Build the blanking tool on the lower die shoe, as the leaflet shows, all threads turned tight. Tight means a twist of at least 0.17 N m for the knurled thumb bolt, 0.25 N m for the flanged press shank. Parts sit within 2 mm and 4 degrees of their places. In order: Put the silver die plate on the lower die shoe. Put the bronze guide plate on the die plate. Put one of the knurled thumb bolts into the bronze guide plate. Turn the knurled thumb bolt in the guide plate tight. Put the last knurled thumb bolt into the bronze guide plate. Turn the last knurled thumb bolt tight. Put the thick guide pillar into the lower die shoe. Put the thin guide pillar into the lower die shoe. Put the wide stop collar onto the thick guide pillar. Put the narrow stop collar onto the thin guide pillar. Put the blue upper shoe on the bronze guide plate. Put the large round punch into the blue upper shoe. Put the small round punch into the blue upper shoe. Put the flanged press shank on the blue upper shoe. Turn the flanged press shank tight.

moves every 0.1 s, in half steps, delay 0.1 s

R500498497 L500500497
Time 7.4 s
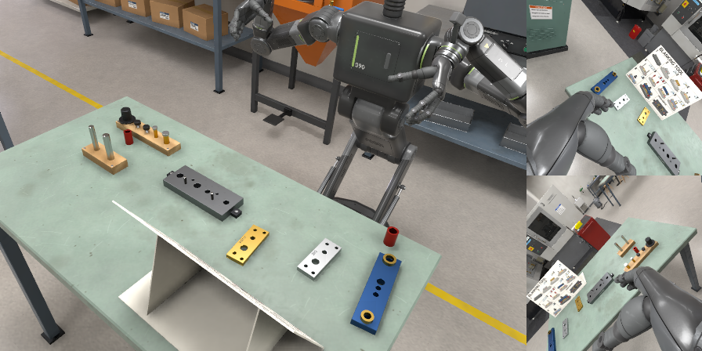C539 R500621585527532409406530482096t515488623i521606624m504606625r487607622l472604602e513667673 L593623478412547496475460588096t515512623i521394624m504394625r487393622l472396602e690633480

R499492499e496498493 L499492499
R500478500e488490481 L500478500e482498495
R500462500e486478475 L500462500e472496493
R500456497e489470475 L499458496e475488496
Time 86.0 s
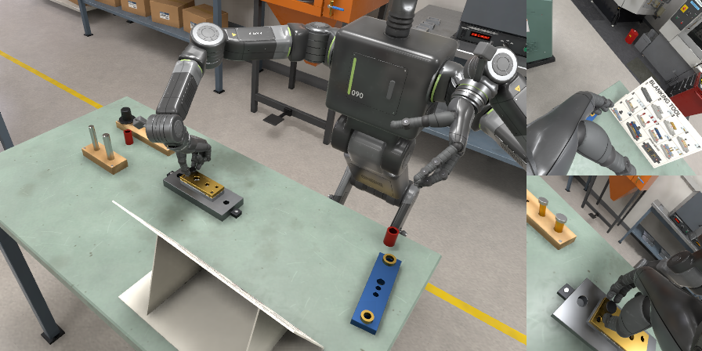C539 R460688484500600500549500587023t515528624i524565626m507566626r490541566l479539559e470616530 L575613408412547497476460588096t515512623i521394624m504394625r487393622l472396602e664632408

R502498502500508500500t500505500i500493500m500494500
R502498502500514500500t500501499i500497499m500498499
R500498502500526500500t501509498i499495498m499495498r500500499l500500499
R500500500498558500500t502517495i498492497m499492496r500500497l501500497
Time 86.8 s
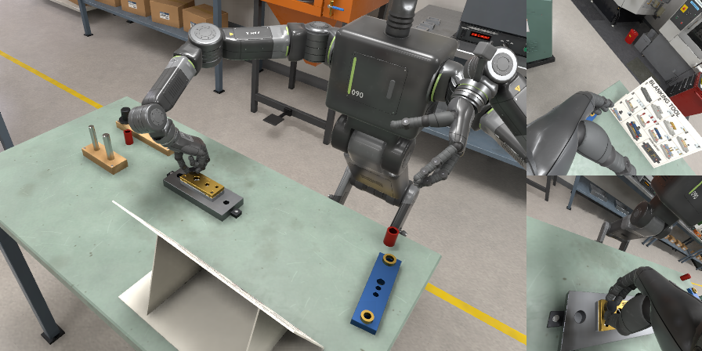C539 R460689485500600500595500531014t514532624i524560625m506561625r490541563l479540556e468619537 L575613408412547497476460589096t515512623i521394624m504394625r487393622l472396602e665631408

R502498502498610500500r500500497l500500498e494498599
R500498502498610500500
R500498502500612500500r500500497l500501498e507490606
R500498502500612500500
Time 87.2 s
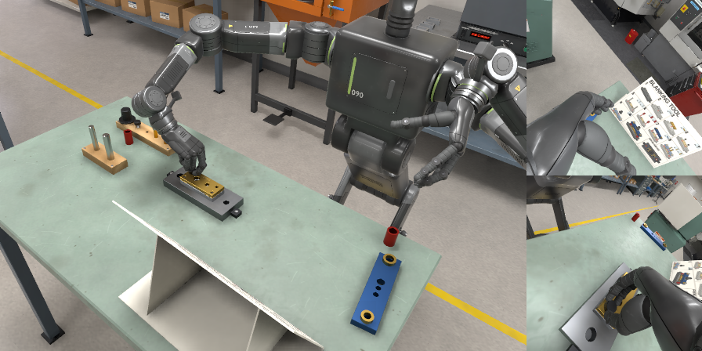C539 R460689485500600500588500452014t514532624i524560626m506561625r490540559l479540554e466619557 L575613408412547497476460589096t515512623i521394624m504394625r487393622l472396602e665631408

R500498502498608502500
R500498502498596502500r499501498l500501499
R500498502500580502500e515488553
R498498502500572502500
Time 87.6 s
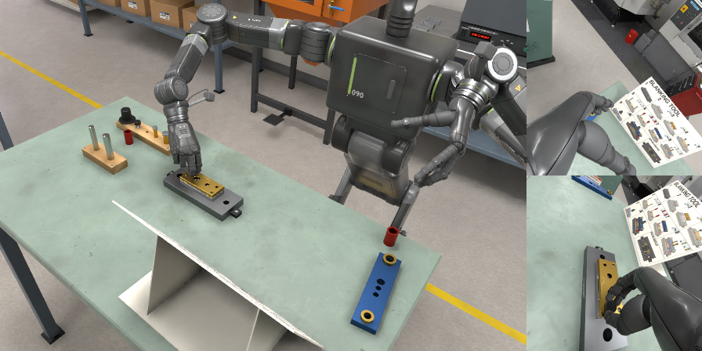C539 R460689485501600500532500405014t514532624i524560626m506561625r490541557l478541552e470618576 L575613408412547497476460589096t515512623i521394624m504394625r487393622l472396602e665632408

R500498502500566502500t503518494m500490496r500502499l500501499
R500498502500564502500
R500498502500562500500e503506513
R500498502500564500500
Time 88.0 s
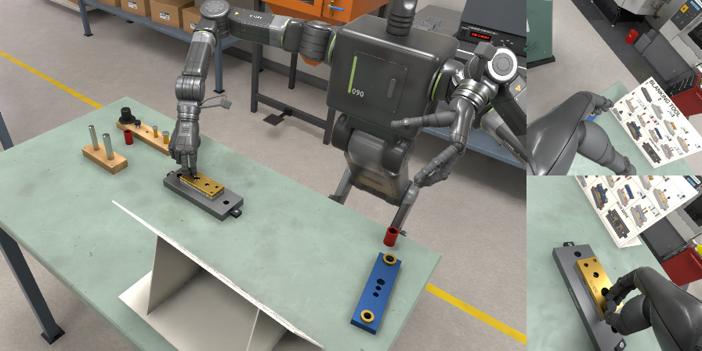C539 R460689485501600500485500401014t515532624i524560626m506561625r490543556l478542551e472616582 L575613408412547497476460589096t515512623i521394624m504394625r487393622l472396602e665631408

R500498502500566502500
R500498502502570502500
R500498502502576500500
R498498502500590500500
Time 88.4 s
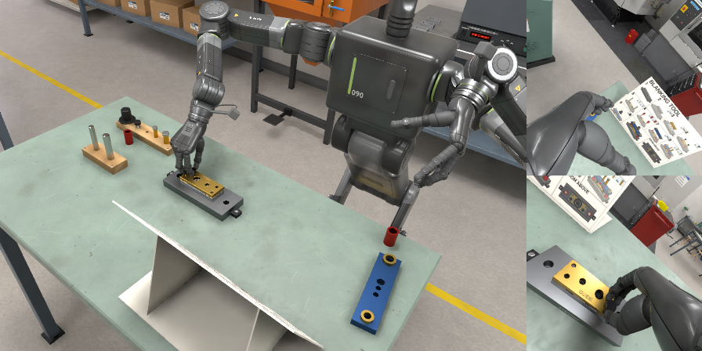C539 R460689485500600500440500420014t515532624i524560626m506561625r490543556l478542551e472617581 L575613408412547497476460589096t515512623i521394624m504394625r487393622l472396602e665631408

R498498502500602500500
R500498502500608500500e479494401
R500498502502610500500
R498498502502612500500
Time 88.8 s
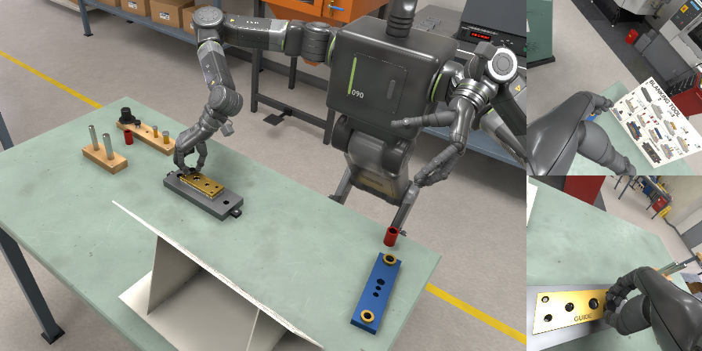C539 R460689485501600499402500482014t516532624i524560626m506560625r490543556l478542551e468617566 L575613408412547497476460589096t515512623i521394624m504394625r487393622l472396602e665631408

R500498502502602500500
R500498502502562500500t501520493m500493497
hold
R499496504500504500500
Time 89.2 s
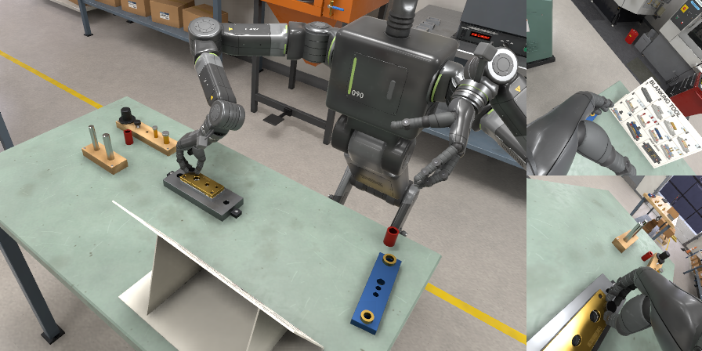C539 R460689484500600500408500539014t514531624i524559625m506560625r490543556l478542551e466619549 L575613408412547497476460588096t515512623i521394624m504394625r487393622l472396602e665631408

hold
hold
R500496502500492500500t501514496i498492498m500495498e499488506
R500494502500482500500t500504499i499498499m500498499 Le500500500
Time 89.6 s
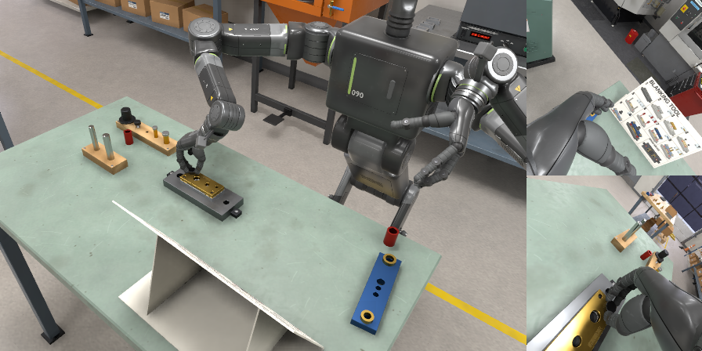C539 R460689484500600500408500539014t514531624i524559625m506560625r490543556l478542551e466619548 L575613408412547497476460588096t515512623i521394624m504394625r487393622l472396602e665631408

R499494504500464498500t500499500i500501500m500501500e499492531
R500496502500442498500t500499500i500501500m500501500 Le505494503
R501502504500416500500t500499500i500502500m500502500
R502496502498398500500t500499500i500503500m500503500
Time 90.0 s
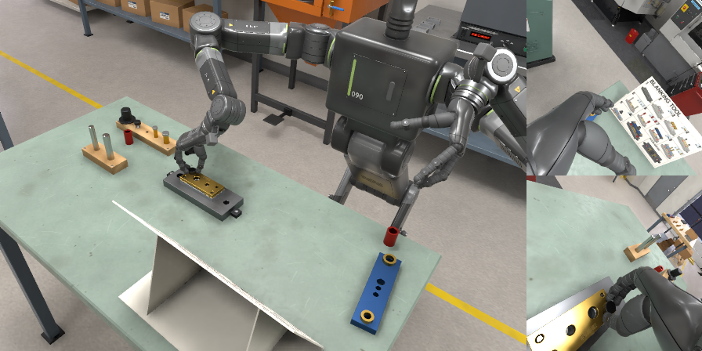C539 R460688484500600500400500508018t515528625i524561626m506561625r490543556l478542551e466617554 L575613408412547497476460588096t515512623i521394624m504394625r487393622l472396602e664632407

R503502505500388500500t500497500i500504500m500504500
R502498502498388500500t500497499
R502496500498400500500t500499500i500503500m500502500r500499502l500499501
R500496500498410500500t500501500m500501500l500500503e516496555
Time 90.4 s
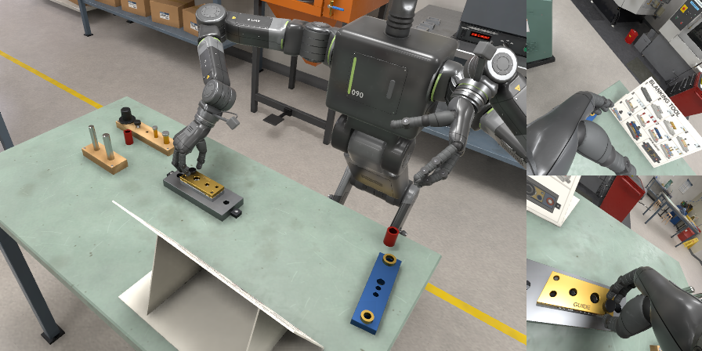C539 R460688485501600501424501435025t515526624i524565626m506565625r490543556l478542551e469617574 L575613408412547497476460589096t515512623i521394624m504394625r487393622l472396602e665631408

R502498498498418500500r500498506l501498505
R500498498498428500500l500499503
R500498500498434500500r500499503l501498505
R500498500498438500500r500500502
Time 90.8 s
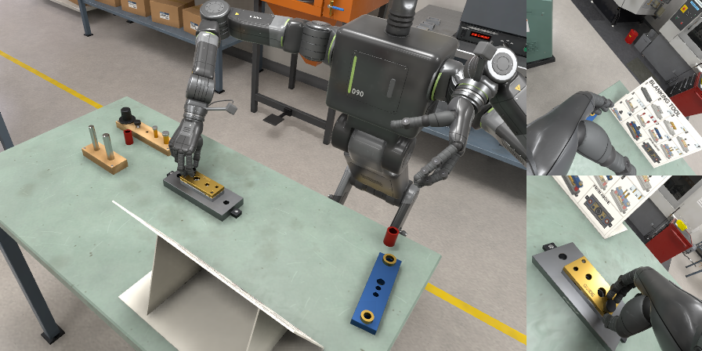C539 R460688485500600501471501404025t515527625i524566626m506566625r490541562l478540555e472617582 L575613408412547497476460589096t515512623i521394624m504394625r487393622l472396602e665631408

R500498500498438500500r500500502l501499503
R500498500498436500500r500500502
R500498500498434500500r500500502l500500501e493520478
R500498498500428500500r500500502e491530469
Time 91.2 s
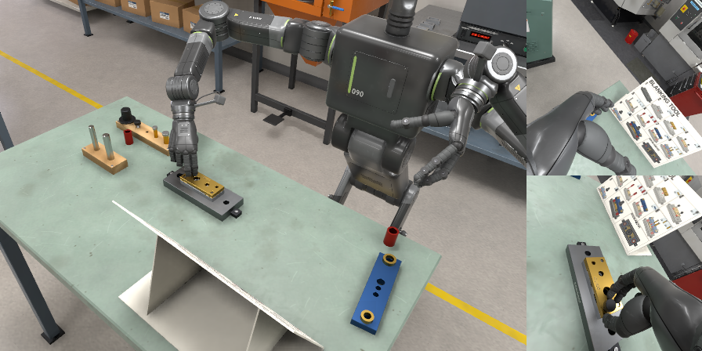C539 R460688485500600500510500400025t515527625i524566626m506566625r490541564l479539559e471617581 L575613408412547497476460589096t515512623i521394624m504394625r487393622l472396602e665631408

R502498498500412500500
R502496498498398500500
R502498498500392500500
R502500498500390500500
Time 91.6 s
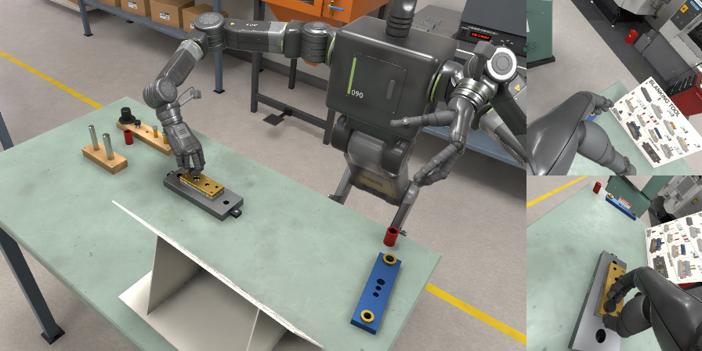C539 R460688485500600500573499432025t515527625i524566626m506566625r490540566l478539559e468622570 L575613408412547497476460589096t515512623i521394624m504394625r487393622l472396602e665631408

R502500498500388500500
R500502500502398502500e499502403
R500500500502438502500
R500498502502476502500
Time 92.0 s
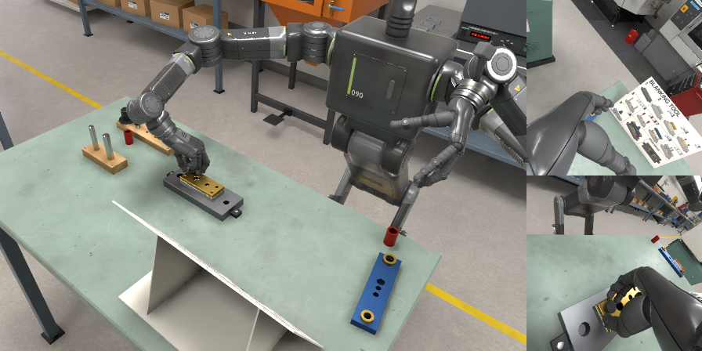C539 R460689484501600499600499499025t515527625i524566626m506566625r490540566l478539559e467625550 L575613408412547497476460588096t515512623i521394624m504394625r487393622l472396602e665631408

hold
hold
Rt500504500i500495500m500497500
R502498500500502500500t500506500i500494500m500495500
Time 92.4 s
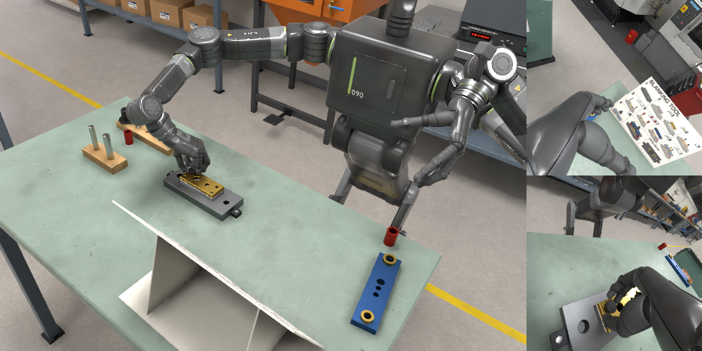C539 R460689485500600499600500504025t515527625i524566626m506566625r490540566l478539559e467625547 L575613408412547497476460589096t515512623i521394624m504394625r487393622l472396602e665631408

R502498500500504500500i500494500m500495500
R502498502500508500500i500493500m500495500
R502498502500514500500t501505499i499497499m500498499
R500498502500526500500t502513496i498494497m500495497r500500498l500500498
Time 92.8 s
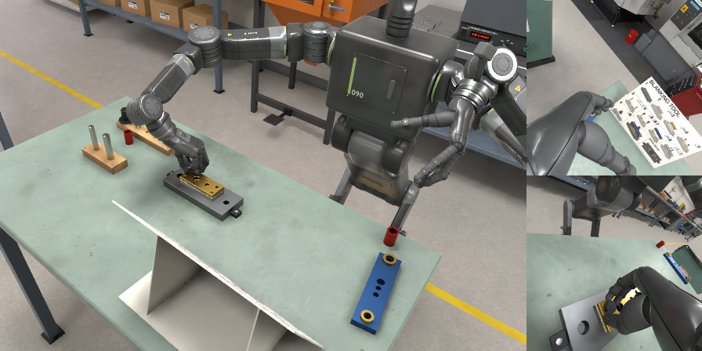C539 R460688485500600499600500501017t515530625i524561626m506562626r490540566l478539559e467625548 L575613408412547497476460589096t515512623i521394624m504394625r487393622l472396602e665631408

R500500502500556500500t503520493i498492496m499492496r500500497l501500497
R502498502500586500500t503521492i498490496m499490495e501492578
R502498502500602500500t503520493i498489496r500500497l501501497
R502496502500606500500m500490496r500500497
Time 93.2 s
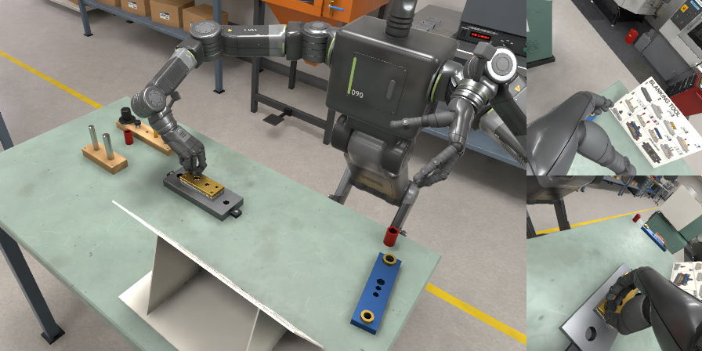C539 R460689485500600500593500463014t515533624i524561625m506562625r490540563l479539557e467624558 L575613408412547497476460589096t515512623i521394624m504394625r487393622l472396602e665631408

R502496500500604500500l500500498
R500498500498600502500r500500497l500500498
R500498500498590502500
R500498502498578502500r500501497l500501498e513486542
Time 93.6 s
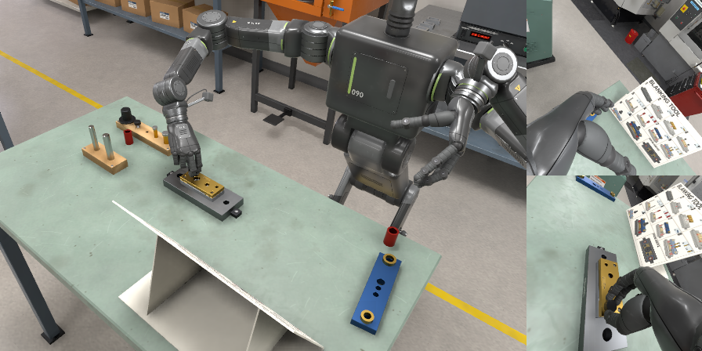C539 R460689485500600500535500406014t515533624i524561625m506562625r490540559l479540554e470623576 L575613408412547497476460589096t515512623i521394624m504394625r487393622l472396602e665631408

R500498502500570500500
R500498500500570500500
R500498500500568500500i498488496r499501499l500501499
R500498500500568500500
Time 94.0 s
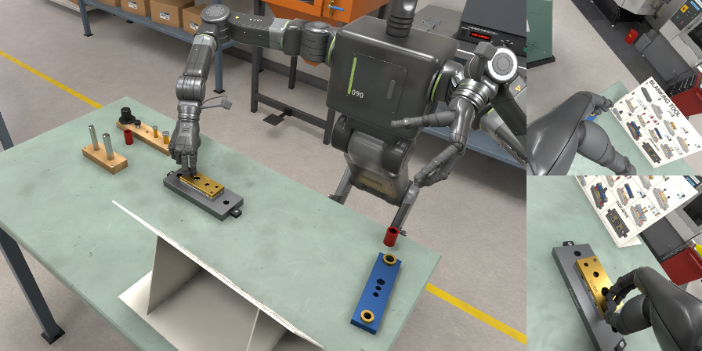C539 R460689485500600500483500401014t515533624i524561625m506562625r490541557l478541552e472620583 L575613408412547497476460589096t515512623i521394624m504394625r487393622l472396602e665631408

R500498502500572500500
R500498500500580500500r500501499
R498498500500586500500
R498498500500592500500
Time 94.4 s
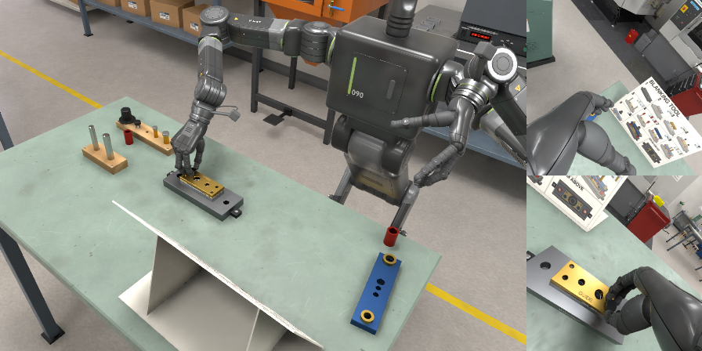C539 R460689485500600500435500424014t515533624i525561625m506562625r490542556l478542551e472621582 L575613408412547497476460589096t515512623i521394624m504394625r487393622l472396602e665631408

R498498500500602500500
R498496500500606500500e480508405
R498498502502606500500
R498498502502606500500e490506397
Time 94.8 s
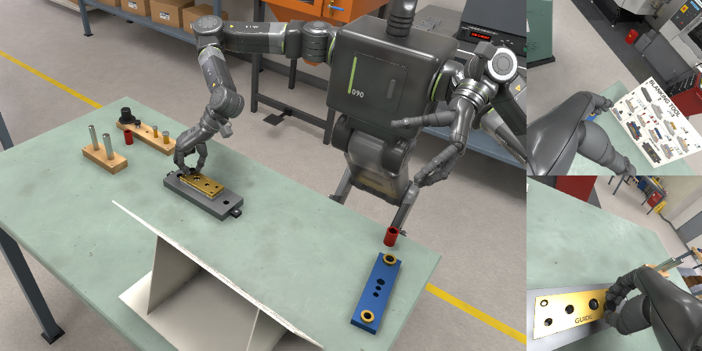C539 R460689485500600499401500487014t515532624i525560625m506561625r490543556l478542551e468624567 L575613408412547497476460589096t515512623i521394624m504394625r487393622l472396602e665631408

R500496502502592500500
R500496502502556500500
hold
hold
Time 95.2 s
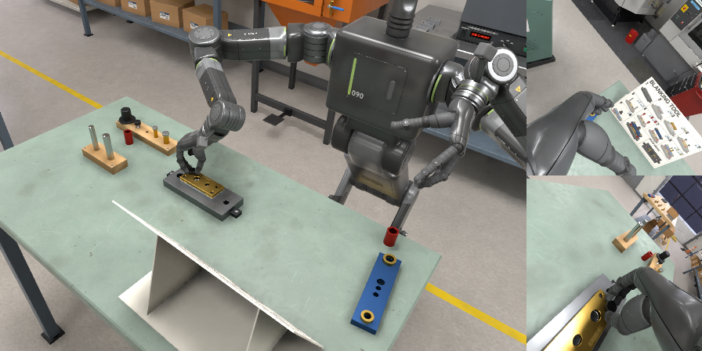C539 R460689484499600500407500538013t513532624i525559625m506561625r490543556l478542551e467626550 L575613407412547497476460588096t515512623i521394624m504394625r487393622l472396602e665631408

hold
Rt505519494i497491497m500492497
R499496504500494498500t502509498i499496499m500496499
R499494504500484498500t499500500i501500500m499500500
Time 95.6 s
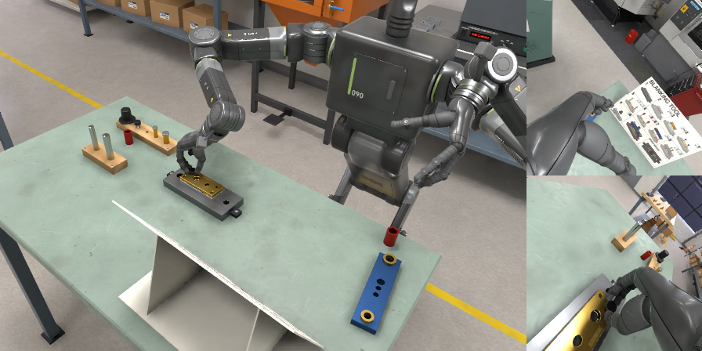C539 R460689484500600500408500539014t514532624i524559625m507561625r490543556l478542551e467626550 L575613408412547497476460588096t515512623i521394624m504394625r487393622l472396602e665631408

R499494504500464500500t499499500i500501500m500501500
R499496504500442500500t499499500i500502500m500502500
R502498502498416500500t500499500i500502500m500503500
R502498502498398500500t500498500i500503500m500504500e511482597
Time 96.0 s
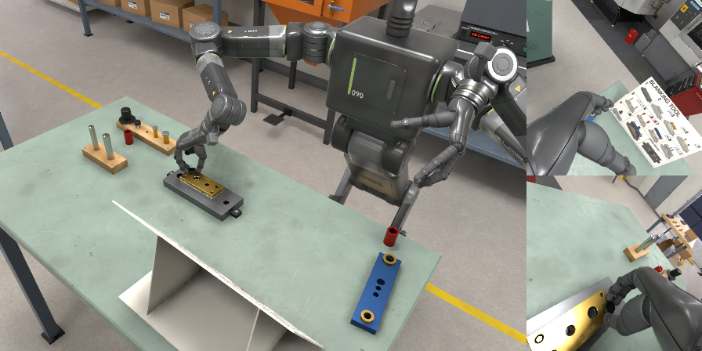C539 R460688484500600500400500508019t513528625i525561626m506563625r490543556l478542551e467625556 L575613408412547497476460589096t515512623i521394624m504394625r487393622l472396602e665631408

R502498502500390500500t500497499i500503500
R502498502500390500500t500498499
R502500502498400500500t501500500i500503500r500500503l500499501
R502500500498408500500t501501500i499502500r500499504l501497503e518488557
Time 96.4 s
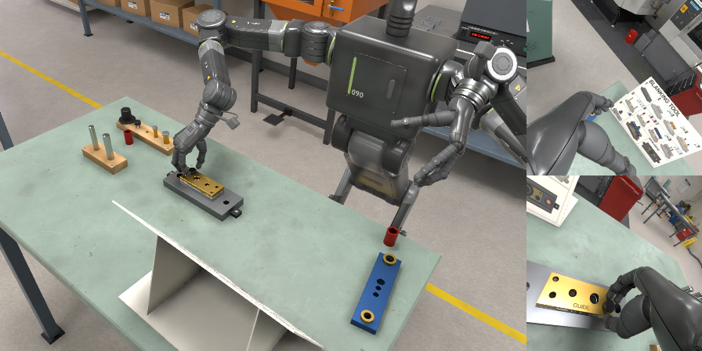C539 R460688485500600501423500436024t513526624i525564626m506566625r490543556l478542551e470622575 L575613408412547497476460589096t515512623i521394624m504394625r487393622l472396602e665631408

R502498498498416500500r500499503l501498505
R500496498498424500500r500498506l500500504
R500498500498430500500t501500500l500500503
R500498500498432500500r500499505
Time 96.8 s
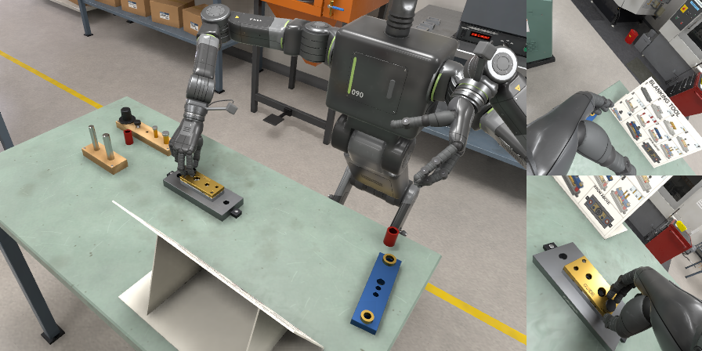C539 R460688485500600501472501404024t514527624i524566626m506566625r490541562l478540556e472620583 L575613408412547497476460589096t515512623i521394624m504394625r487393622l472396602e665631408

R498498500498432500500r500500502l500500502
R500498498500432500500r500500502
R500498498500430500500l501500502e487498466
R500498498500420500500l501500501
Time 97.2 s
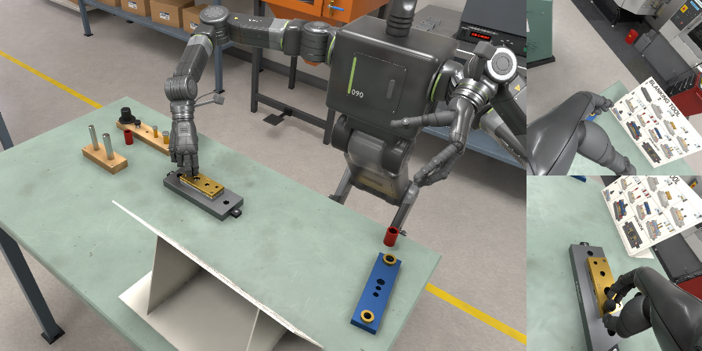C539 R460688485500600500514500401024t515527624i524566626m506566625r490540565l478540558e472621581 L575613408412547497476460589096t515512623i521394624m504394625r487393622l472396602e665631408

R500496498498408500500
R502498498500398500500
R502498498500392500500e484506406
R502498498500388500500
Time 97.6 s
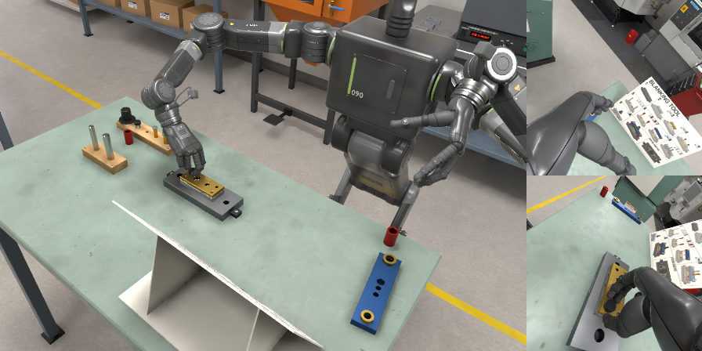C539 R460688485500600500571500430025t515527624i524566626m506566625r490540566l479539559e468622569 L575613408412547497476460589096t515512623i521394624m504394625r487393622l472396602e665631408

R502498500500388500500
R502502500502388500500e501504394
R502500500502390502500
R500498500502418502500
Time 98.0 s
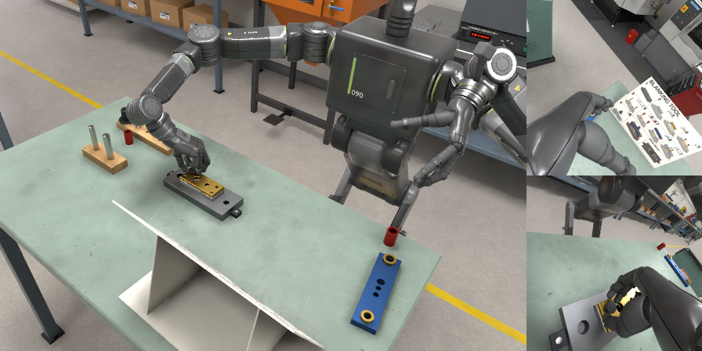C539 R460689484501600499599499513025t515527624i524566626m506566625r490540566l479539559e467623547 L575613408412547497476460589096t515512623i521394624m504394625r487393622l472396602e665631408

R500500502502460502500
hold
hold
Ri500499500m500499500
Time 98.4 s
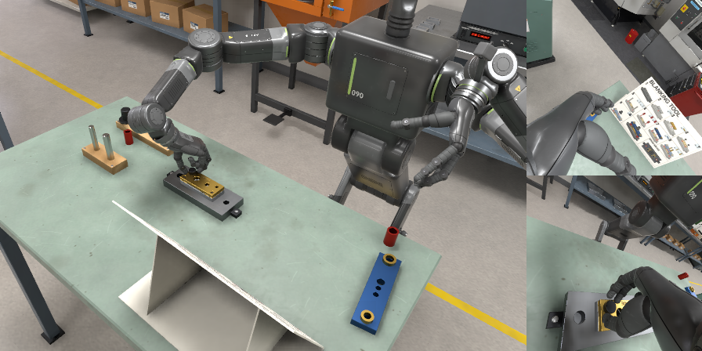C539 R460689485501600499592500540025t515527624i524566626m506566625r490540566l479539559e468623539 L575613408412547497476460589096t515512623i521394624m504394625r487393622l472396602e665631408

Rt500505500i500494500m500495500
hold
R502496502500504500500t500505500i500494500m500495500
R502496502500508500500t500499500i500494500m500499500
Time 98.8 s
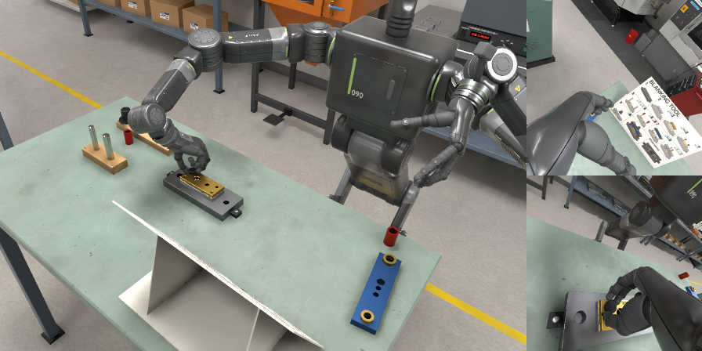C539 R460689485500600499592500540018t515530624i524562626m506563626r490540566l479539559e468623539 L575613408412547497476460589096t515512623i521394624m504394625r487393622l472396602e665631408

R502498502500516500500t500508498i499496499m500496498r500500499e498494508
R500498502500522500500t502522492i498490496m499490495r500500497l500500498
R500498502500530500500t503527490i497489495m499487494
R502498500500536500500r500500497l501500497
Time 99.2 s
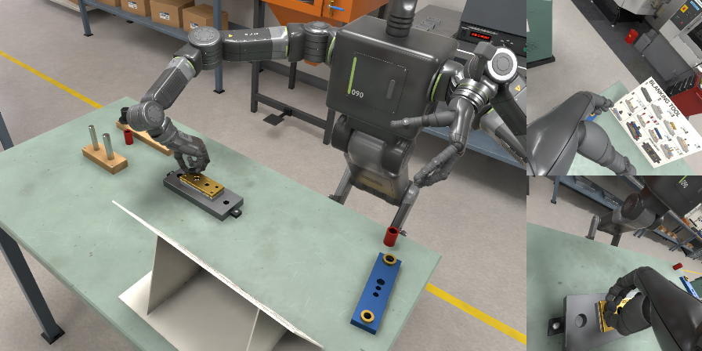C539 R460689485500600500596500527014t514532624i524559625m506562625r490540565l479540558e467623541 L575613408412547497476460589096t515512623i521394624m504394625r487393622l472396602e665631408

R502496500500540500500i497488495m500486494r500500497
R502496500500540500500r500500497l501501498
R502496500498540500500r500500497l500500498
R502496500498542502500t506528488i498486495m499485493r500500497l500500498
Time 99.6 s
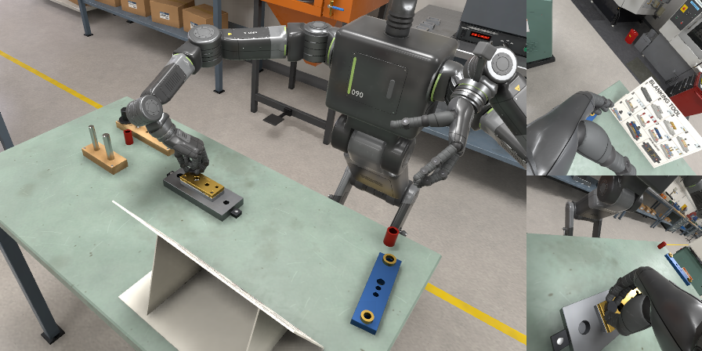C539 R460689485500600500600500499013t514532624i524559625m506562625r490540561l479540555e467623547 L575613408412547497476460589096t515512623i521394624m504394625r487393622l472396602e665631408

R500496500500542502500t506532486i497485494m499483492l500500498e499490539
R500496500500540500500t507534484i497483493m499481491r500501497l500501498
R500496500500540500500l500501498
R500496500500540500500
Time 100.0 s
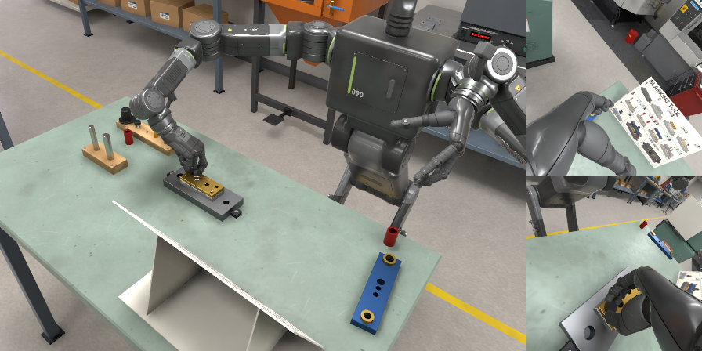C539 R460689485500600500595500469012t513533624i525558625m507562626r490540558l479541553e466623555 L575613408412547497476460589096t515512623i521394624m504394625r487393622l472396602e665631408

R500496500498542500500t508534484m498480490r500501499l500501499
R500496500498538500500
R500496500500524500500
Rt511534483i495486493m493479489r499501499
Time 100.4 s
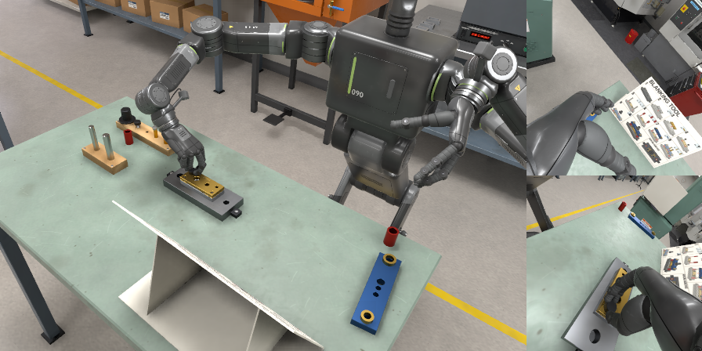C539 R460689485501600500583499444012t511533624i526557625m512563626r490541557l478542551e467623563 L575613408412547497476460589096t515512623i521394624m504394625r487393622l472396602e665631408

hold
R500496500
R504496499500504500500t512532484i494482492m505488494r500501499
R506496499500516500500t511531485i493480491m505490495
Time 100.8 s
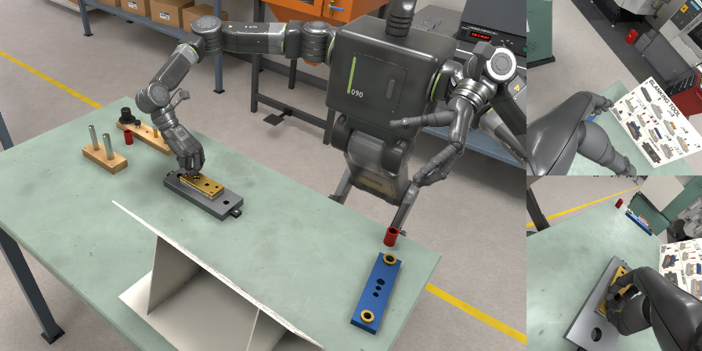C539 R460689485501600500582499443007t513536623i527559625m500556623r490542556l478542551e467623564 L574613408412547497476460589096t515512623i521394624m504394625r487393622l472396602e665631408

R506496499500530502500
R507496504500538500500i493475489r500501500
R509496506500540500500
R509496506502540500500e506488530
